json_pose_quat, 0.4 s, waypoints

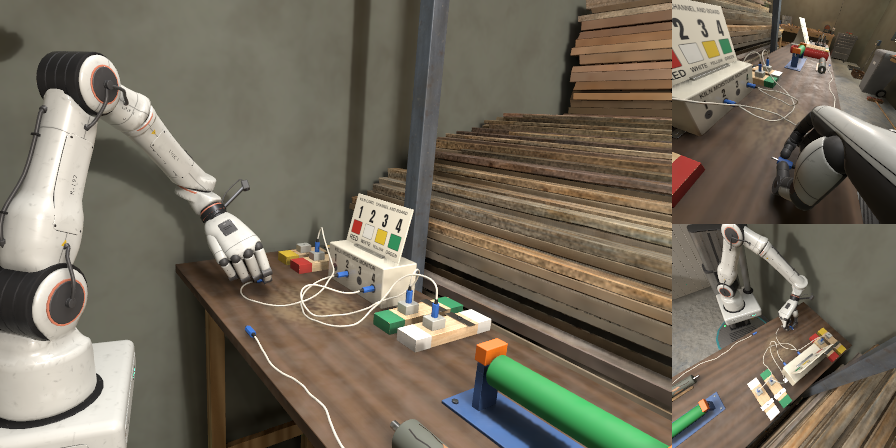R 480 291 19, 41 9 -91, 20 -98 -1, 0, tips 24 51 156, 26 78 158, 9 64 89, -14 61 79, -32 59 72. Base. Camera 266 -809 443, 33 91 -24, 94 -33 5
{"arm": {"position": [0.480, 0.291, 0.019], "rotation": [0.026, -0.972, -0.099, -0.214], "gripper": 0.000, "thumb": [0.024, 0.051, 0.156], "index": [0.026, 0.078, 0.158], "middle": [0.009, 0.064, 0.089], "ring": [-0.014, 0.061, 0.079], "little": [-0.032, 0.059, 0.072]}, "base": [0.000, 0.000, 0.000]}

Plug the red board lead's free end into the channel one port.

{"arm": {"position": [0.479, 0.291, 0.011], "rotation": [0.024, -0.972, -0.095, -0.213], "thumb": [0.025, 0.057, 0.153], "index": [0.027, 0.072, 0.155], "middle": [0.009, 0.064, 0.090], "ring": [-0.014, 0.061, 0.080], "little": [-0.030, 0.059, 0.072]}}
